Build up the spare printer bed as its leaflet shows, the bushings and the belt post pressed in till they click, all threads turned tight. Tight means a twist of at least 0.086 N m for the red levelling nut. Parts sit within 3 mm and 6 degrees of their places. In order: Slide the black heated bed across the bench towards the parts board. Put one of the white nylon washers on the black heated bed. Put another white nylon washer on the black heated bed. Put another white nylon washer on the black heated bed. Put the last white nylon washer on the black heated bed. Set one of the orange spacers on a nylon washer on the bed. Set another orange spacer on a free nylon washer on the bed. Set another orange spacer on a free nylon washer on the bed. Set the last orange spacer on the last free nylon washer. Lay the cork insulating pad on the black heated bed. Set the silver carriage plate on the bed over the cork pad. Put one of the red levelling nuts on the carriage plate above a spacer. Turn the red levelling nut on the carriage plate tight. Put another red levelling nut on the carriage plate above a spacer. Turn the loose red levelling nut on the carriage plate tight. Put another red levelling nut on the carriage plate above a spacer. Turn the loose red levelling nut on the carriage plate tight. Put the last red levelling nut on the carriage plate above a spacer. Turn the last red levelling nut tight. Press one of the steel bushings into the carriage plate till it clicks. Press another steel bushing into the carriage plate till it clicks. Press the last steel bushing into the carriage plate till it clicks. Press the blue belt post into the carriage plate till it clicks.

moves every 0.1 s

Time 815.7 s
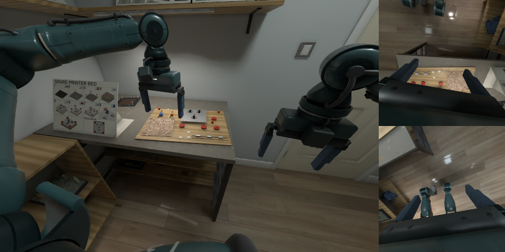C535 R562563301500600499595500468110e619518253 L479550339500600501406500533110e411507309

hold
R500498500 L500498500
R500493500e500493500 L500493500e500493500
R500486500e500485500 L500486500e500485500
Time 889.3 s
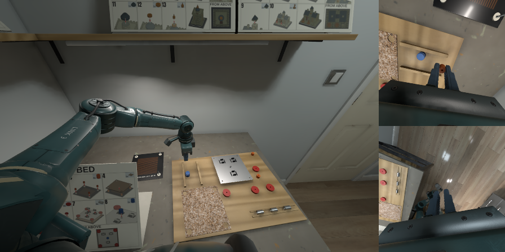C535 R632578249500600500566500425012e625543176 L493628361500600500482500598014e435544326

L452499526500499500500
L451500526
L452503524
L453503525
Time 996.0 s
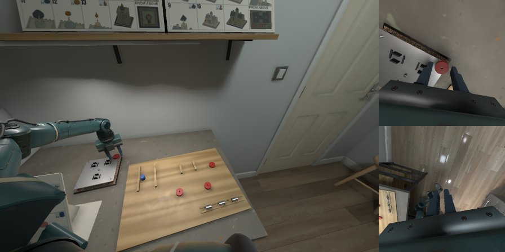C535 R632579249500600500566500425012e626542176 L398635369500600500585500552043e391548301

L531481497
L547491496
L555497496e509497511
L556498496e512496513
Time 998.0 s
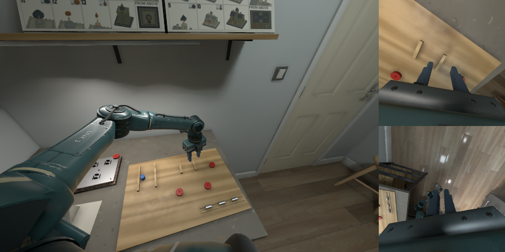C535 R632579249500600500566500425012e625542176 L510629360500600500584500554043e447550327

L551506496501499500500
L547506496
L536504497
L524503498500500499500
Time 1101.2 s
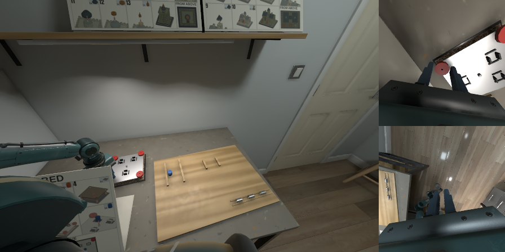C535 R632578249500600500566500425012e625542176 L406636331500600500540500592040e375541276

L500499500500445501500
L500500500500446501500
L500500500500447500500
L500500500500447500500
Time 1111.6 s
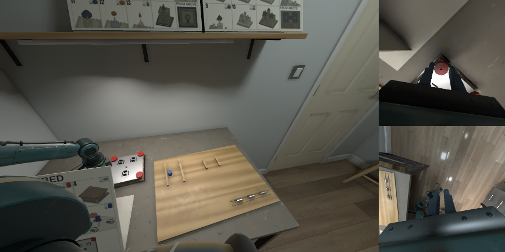C535 R632578249500600500566500425012e626542176 L406636331500600499425500566033e376538277

L501500500500529500500
L500500500500550499500
L500500500500554499500
L500500500500554499500
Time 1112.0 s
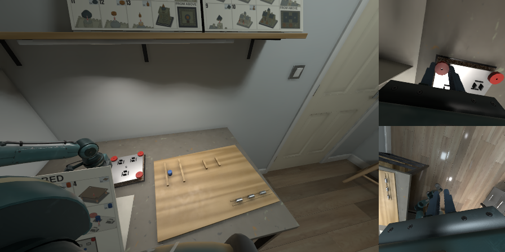C535 R632578249500600500566500425012e626542176 L406636331500600500486500599032e376538277

L500500500500554499490
L500500500500554500500
L500500500500553500500
L500500500500554500500
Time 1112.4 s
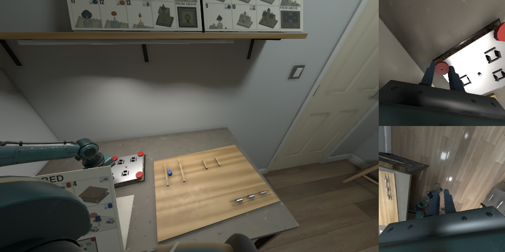C535 R632578249500600500566500425012e626542176 L406636331500600500560500580032e376538277

L500500501499553500500
L500500501499553500500
L500500500500553499500
L500500500500554499500
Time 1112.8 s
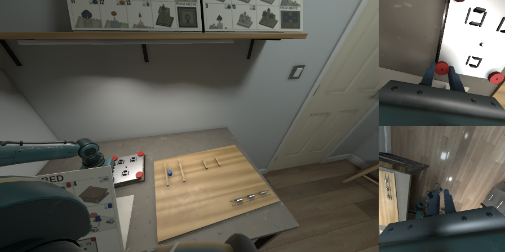C535 R632578249500600500566500425012e626542176 L405636331500600500599500515031e376538277

L500500500500551500500
L500500500500533500500
hold
hold
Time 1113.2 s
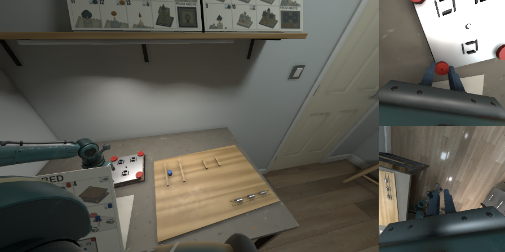C535 R632578249500600500566500425012e626542176 L405636331500600500597500476031e376538277

hold
L500500500500478500510
L500499500500456500508
L500499500500447500500
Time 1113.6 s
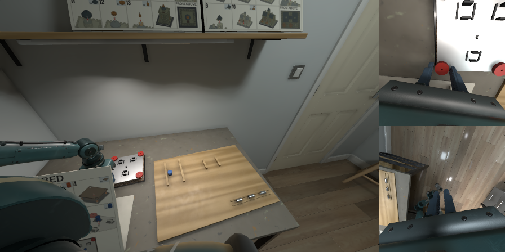C535 R632578249500600500566500425012e626542176 L405636331500600500599500516039e376538277

L500500500500446501500
L500500500500446501500
L500500500500446500500
L500500500501446500500
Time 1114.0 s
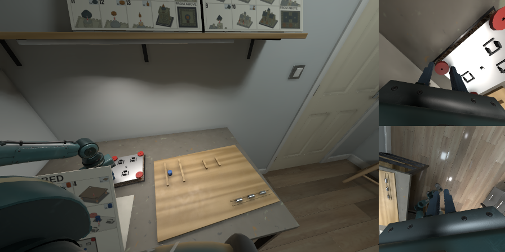C535 R632578249500600500566500425012e626542176 L405636331500600500558500582039e376538277

L500500500500446501500
L500500499500447501500
L500500500500446500500
L500500500500446500500
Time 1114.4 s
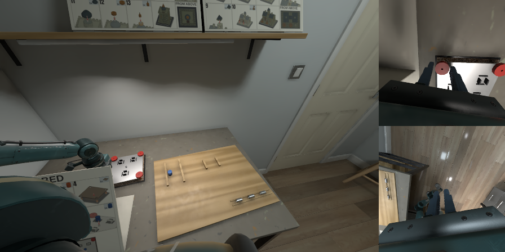C535 R632578249500600500566500425012e626542176 L406636331500600500483500599039e376538277

L500500500500446501500
L500500499500447501500
L500500499500453500485
L500500500500490500500
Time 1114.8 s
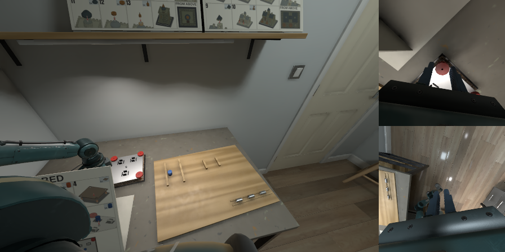C535 R632578249500600500566500425012e626542176 L406636330500600500425500566034e376538277

L500500500500529500500
L500500500500550500500
L500500500500554499500
L500500500499554499500
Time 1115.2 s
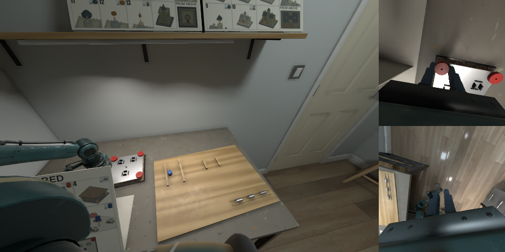C535 R632578249500600500566500425012e626542176 L405636330500600500485500599032e376537277

L500500499499553500500
L500500499500554500500
L500500499499554500500
L500500500499554500500
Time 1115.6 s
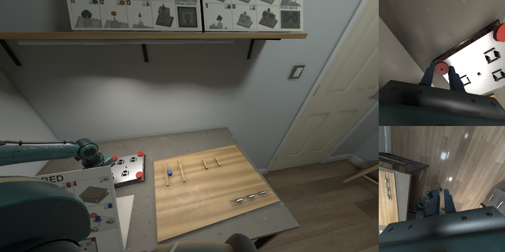C535 R632578249500600500566500425012e626542176 L406636330500600500559500580032e376537277

L500500500499554500500e499503499
L500500499499554500500
L500500499499553500500
L500500499499553500500
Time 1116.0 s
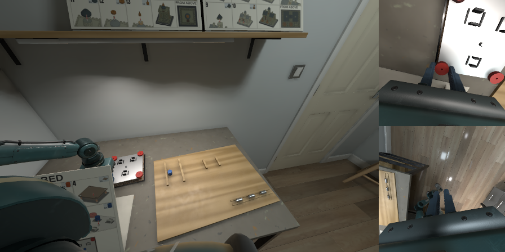C535 R632577249500600500566500425012e626542177 L406635330500600500597500524032e376537276

L500500500499550500500
L499500500500532500500
L499500500500512500500
L499500500500502500500
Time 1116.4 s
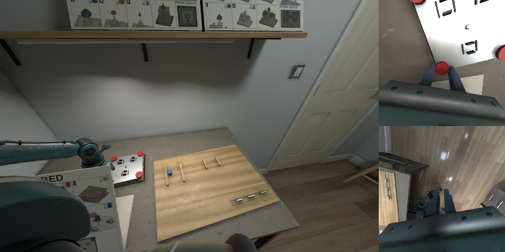C535 R632577249500600500566500425012e626542177 L406635330500600500597500476032e376537277

hold
hold
L500500499500478500510
L500500499500456500507
L500500499500447500500
